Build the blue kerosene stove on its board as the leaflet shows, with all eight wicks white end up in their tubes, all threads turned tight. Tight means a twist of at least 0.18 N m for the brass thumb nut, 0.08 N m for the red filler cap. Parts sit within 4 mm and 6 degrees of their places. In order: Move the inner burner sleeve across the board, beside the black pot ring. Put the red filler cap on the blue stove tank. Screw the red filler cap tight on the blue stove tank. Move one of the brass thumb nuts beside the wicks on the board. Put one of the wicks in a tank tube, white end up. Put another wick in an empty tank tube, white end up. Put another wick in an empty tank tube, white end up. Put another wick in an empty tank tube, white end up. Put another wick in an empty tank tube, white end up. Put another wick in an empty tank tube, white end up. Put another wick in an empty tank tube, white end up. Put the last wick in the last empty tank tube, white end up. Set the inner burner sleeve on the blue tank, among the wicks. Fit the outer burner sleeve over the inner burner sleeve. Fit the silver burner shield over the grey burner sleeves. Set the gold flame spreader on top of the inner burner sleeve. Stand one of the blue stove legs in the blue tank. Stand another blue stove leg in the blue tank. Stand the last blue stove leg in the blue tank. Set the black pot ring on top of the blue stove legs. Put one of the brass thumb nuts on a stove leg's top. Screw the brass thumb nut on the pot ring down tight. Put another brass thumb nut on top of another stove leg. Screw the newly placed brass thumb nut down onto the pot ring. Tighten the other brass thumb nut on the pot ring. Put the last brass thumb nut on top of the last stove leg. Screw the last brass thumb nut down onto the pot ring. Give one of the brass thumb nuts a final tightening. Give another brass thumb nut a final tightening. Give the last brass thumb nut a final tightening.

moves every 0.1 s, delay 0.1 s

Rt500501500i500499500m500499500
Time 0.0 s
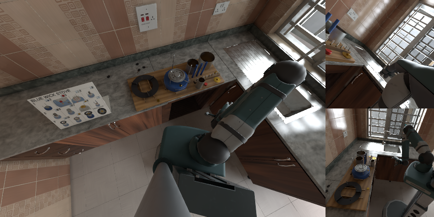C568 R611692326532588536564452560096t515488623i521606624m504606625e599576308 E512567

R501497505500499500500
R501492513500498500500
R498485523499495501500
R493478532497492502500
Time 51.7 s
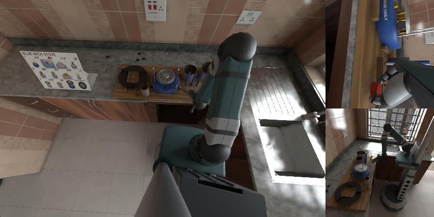C568 R563695357551581529448502585013t515529624i515570626m506544570e554562322 E512567

R467463507500491500500
R460464507500489500500
R454471505500488500500
R449478504500487500500
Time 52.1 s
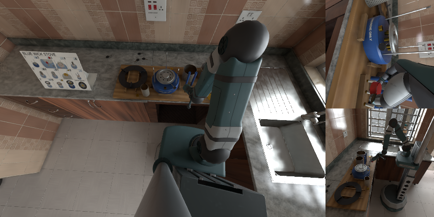C568 R548680361547580536436502577013t515528624i515570625m506544567e546548310 E512567

R446483503500486501500t500505499
R444487502500486501500t500506499i500494499
R444494503499486500500t501507499
R444500505500486500500i501493499m500501499
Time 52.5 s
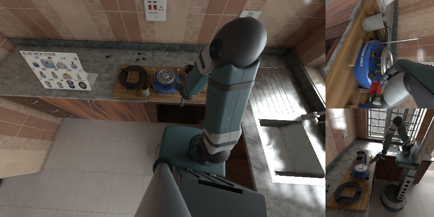C568 R524673363538581545421503561013t515529624i515570625m506544567e534542301 E512567

R447509507500488501500m500501498
R453515508500491501500
R465515507500493501500t500507498
R476512505500495500500
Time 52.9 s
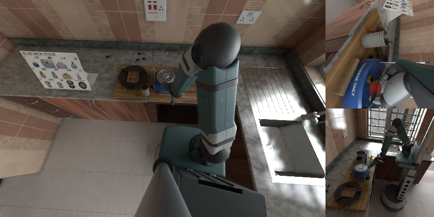C568 R507677366532581550414503550013t516529625i515570626m506545565e527546303 E512567

R487507502
Rt500504499i500495499
R498500499500500501500m500500501
Rm500499502
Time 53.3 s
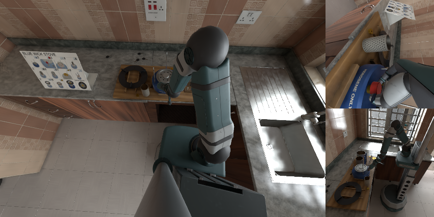C568 R502679367530581551412503548013t515529624i515570626m506545565e523549306 E512567

R500501500
R502502503
R503503505500501500500
R502505504
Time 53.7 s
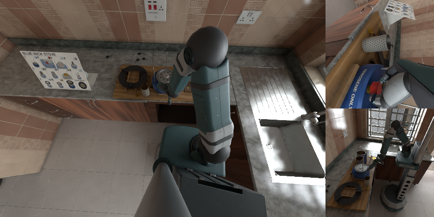C568 R502680368530581551412502548013t515529624i515570626m506543567e523549306 E512567

R501506501
hold
hold
hold
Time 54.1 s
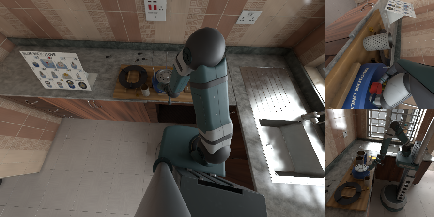C568 R503681368530581550413502549013t515529624i514570626m506544567e523551308 E512567

Rt501503499i501496499m500500501
Rt500501500i500498500
Rt500499500i500501500m500500499
Rt500497500i500503500m500500499
Rt500495500i500505500
Rt500493500m500500503
Ri501501500m500500505
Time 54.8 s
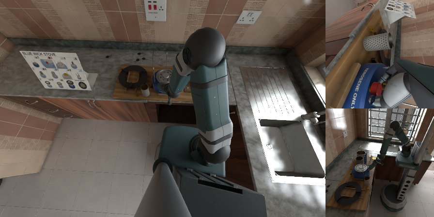C568 R503681368530581550413502549019t515525624i514575626m506543567e523551308 E512567

Ri501498500m500500506
R500499500
R499494499500500501500m500500503
R498488498500501502500
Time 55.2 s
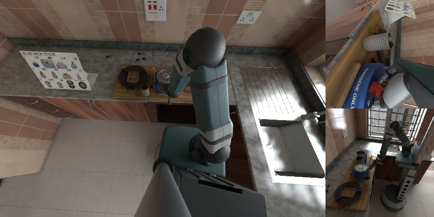C568 R503681368530581551413502549023t515521624i515574626m506543573e523551308 E512567

R498487497501503505500
R498489498501506508500
R498493499501508511500
R498495501501509512500
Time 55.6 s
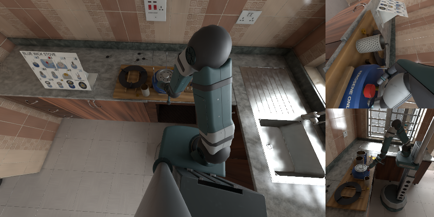C568 R501676367525583549417492555023t515521624i515574626m506543574e524548305 E512567

R499496501501508511500
R500497501501506509500
R500498500501505507500
R499499500501503505500
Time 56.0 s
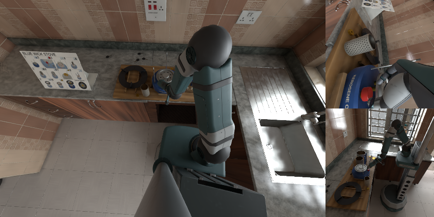C568 R501675368519585549424481562023t515521624i515574626m506543574e524548305 E512567

R499499500501502503500
R500500500
R501500500500500500500
hold
R500499500t500494500i500505500
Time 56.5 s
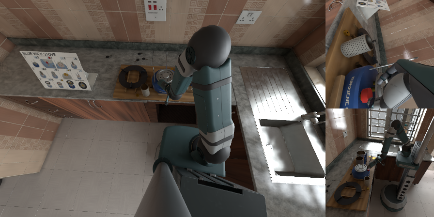C568 R501675368517586549426478564023t515521624i515574626m506543574e524548306 E512567

R500493500500501501500t500482500i500517500
R500487500500502504500t500482500i500517500
R500487501501505508500
R500493501501507511500
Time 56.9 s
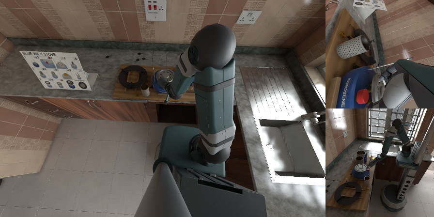C568 R500671368514586549429475565046t515505625i515589626m506543574e525547304 E512567

R499497502501508513500
R499500502501508515500
R500501502502508515500
R501501502502508516500
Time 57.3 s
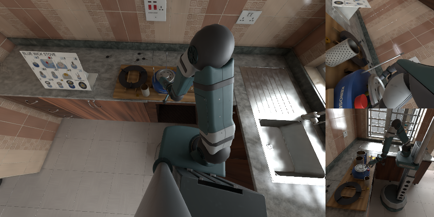C568 R500670368503587549443461572051t515502624i515591626m506543574e525548305 E512567

R500501502501508516500
R500502502501507516500
R500504501501506515500
R501507501502505513500
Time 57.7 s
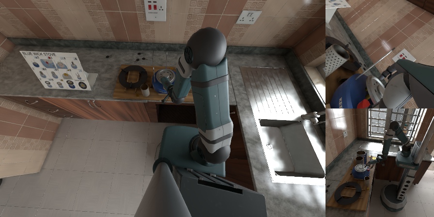C568 R499671369487585551464448577051t515502624i515591626m506543574e524553311 E512567

R501512501501504509500
R500515501501502505500
R500510501
R500504500500500501500
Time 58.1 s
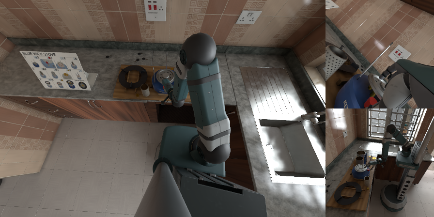C568 R499675370481583553472444578051t515502624i515591626m506543574e523559316 E512567

hold
hold
R500500499
R502499500500500500500
R515499509500504500500
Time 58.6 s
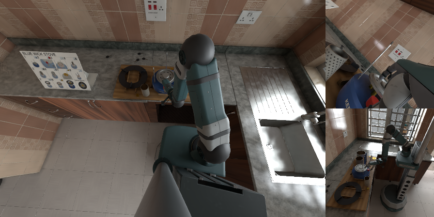C568 R499676369481583553472444578051t515502624i515591626m506543574e522560316 E512567

R526500519500507500500
R518500520
R502500513
R492500502500498499500
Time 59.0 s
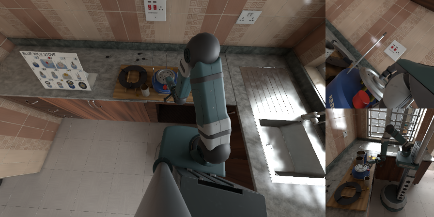C568 R505676376484582554477443579051t515502624i515591626m506543574e526560318 E512567

R490499495
R491500493500498500500t504501500
R490500494500498501500t506502501
R487500497500497501500t507504501
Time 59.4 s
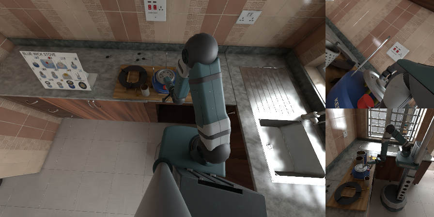C568 R502676374483583553474444579053t511499624i515591626m506543574e524560317 E512567

R487500500t507505501
R489500505501498500500t506507501
R490500508t503507501
R492500510t500507501
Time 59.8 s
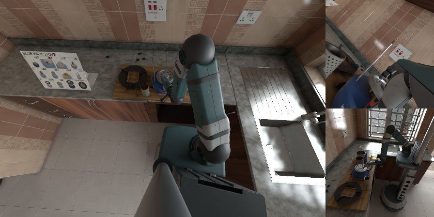C568 R497676375481583553471444578054t519499624i515591626m506543574e522560317 E512567

R493500510t498507501
R492499503500498500500t496506500
R492500492t496504500
R505500481500500500500t496500500
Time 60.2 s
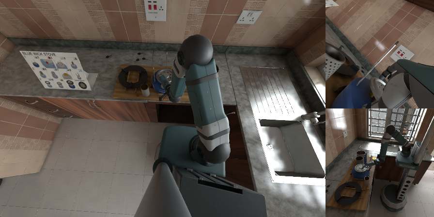C568 R494675377480583552470444577046t518506625i515591626m506543574e521561317 E512567

R521500478500503500500t498496500
R532500494500506500500
R532500513500508500500
R518500519t500498500
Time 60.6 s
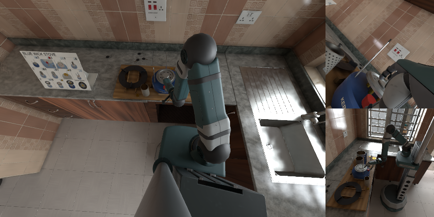C568 R503676372483583553475444579049t515503625i515591626m506543574e523560317 E512567

R501500513
R493500502500499500500
R491499495501498500500
R490500493501497500500
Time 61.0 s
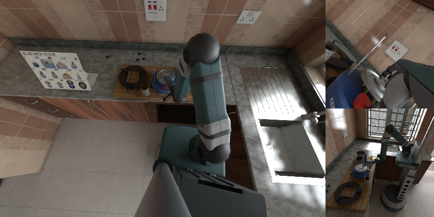C568 R503675375483583554475444579053t511500624i515591626m506543574e525560318 E512567

R489500494500497500500t505503500
R488500497t506504500
R487500501500498501500t507506500
R488500505501498501500t506507501
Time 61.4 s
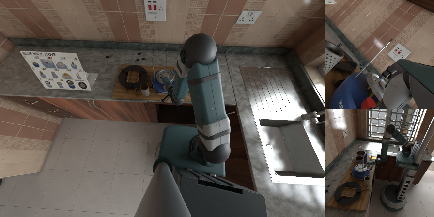C568 R499675373482583553472444578055t514498624i515591626m506543574e523560317 E512567

R490500508t503507501
R492500510500499500500t500507501
R494500510t498506501
R492500503500498500500t497505500
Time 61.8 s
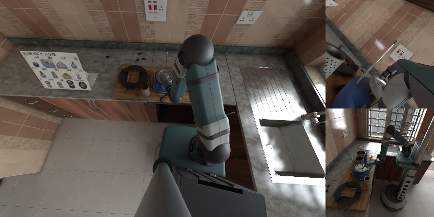C568 R496676377481583553471444578050t520502625i515591626m506543574e522560317 E512567

R492500492t495503500
R505500482t496500500
R521500478501503500500t498496500
R532500494501506500500
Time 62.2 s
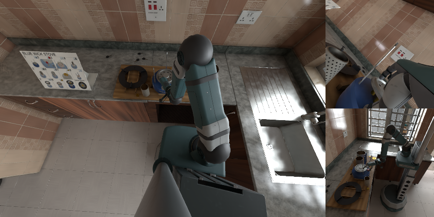C568 R496676372480583553471444577047t516506625i515591626m506543574e521560316 E512567

R532500513500508500500
R517501519
R501500513
R493500502500499500500
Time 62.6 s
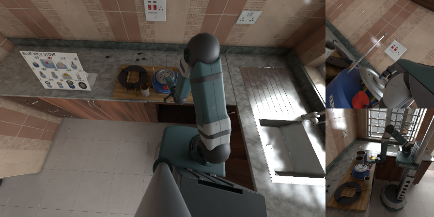C568 R505676376484583554477444579050t515502625i515591626m506543574e526560318 E512567

R491499495500498500500
R490500493500497500500
R489500494t505503500
R488500497500497501500t506504501
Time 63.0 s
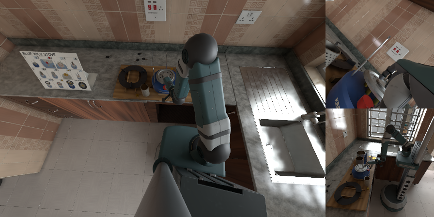C568 R501676374483583553474444579054t511499624i515591626m506543574e524560317 E512567

R487500501t507505501
R489500505501498500500t506506501
R490500508t503507501
R492500510t500508501
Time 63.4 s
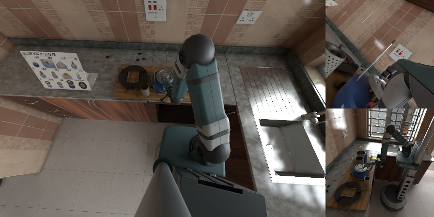C568 R497676375481583553471444578053t520499624i515591626m506543574e522560317 E512567

R493500510
R491499503500498500500t496506500
R492499492t495504500
R506500481500500500500t496500500
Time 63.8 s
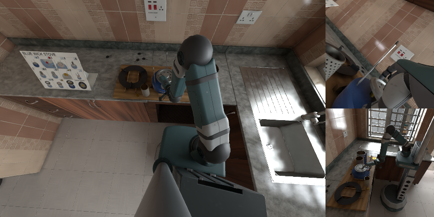C568 R494676377480583553470444577047t518506625i515591626m506543574e521561317 E512567

R519500476500502500500t498496500
R517500484
R507500494500501500500
hold
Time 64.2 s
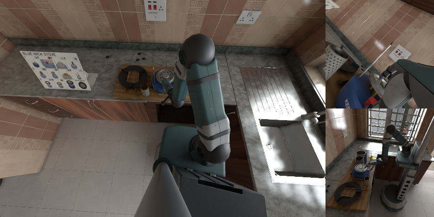C568 R499676369481583553472444578049t515503625i515591626m506543574e522560316 E512567

hold
hold
R502500501
R514500510500504500500
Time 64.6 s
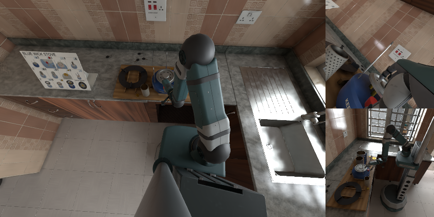C568 R499676369481583553472444578050t515503625i515591626m506543574e522560316 E512567

R525500519500507500500
R517500520
R502499513
R493499502500499500500
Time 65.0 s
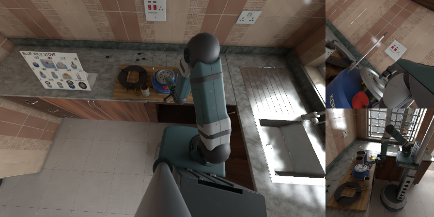C568 R505676376484583554477444579050t515502625i515591626m506543574e526560318 E512567

R491499495500498500500t501500500
R490500493500497500500
R489500494t506502500
R488500497501497501500t507504501
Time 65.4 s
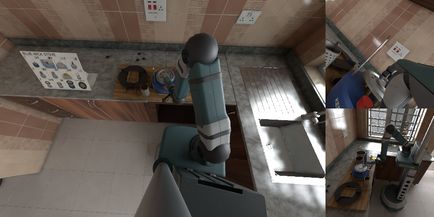C568 R501676374483583553474444579054t511498624i515591626m506543574e524560317 E512567

R487500501t507506501
R488500505500498501500t505507501
R490500508t503508501
R492499510500499500500t500508501
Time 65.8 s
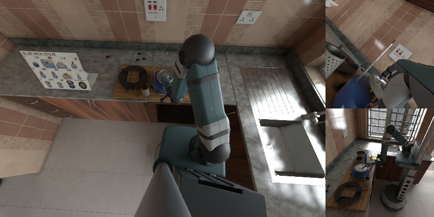C568 R497676375480583553472444578053t519499624i515591626m506543574e522560317 E512567

R494499509t498507500
R492500502501498500500t497504500
R492500492t496502500
R505500482t497498500
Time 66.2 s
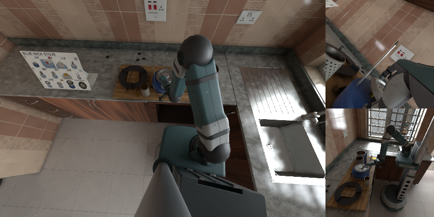C568 R494676377480582553470443577046t518506625i515591626m506543574e521561317 E512567

R519500477500502500500t498496500
R517500488
R507500502500502500500
R500500510
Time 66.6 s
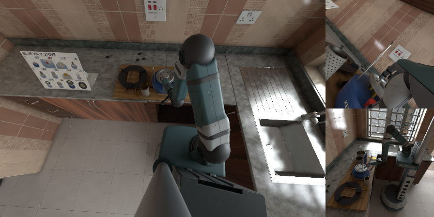C568 R498675371481582553472443578050t515503625i515591626m506543574e522560317 E512567

R500500511t500499500
R499500508
R497500506
R494501506500499500500t498504500
